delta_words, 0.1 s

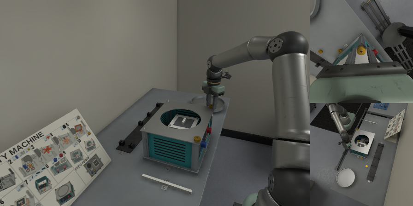R 272 479 913, 0 100 0, 47 0 -88, 34. Base. Camera 671, -2 44 90, 100 5 0

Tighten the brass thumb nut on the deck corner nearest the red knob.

R right 1 down 1 ccw 27 B500500500
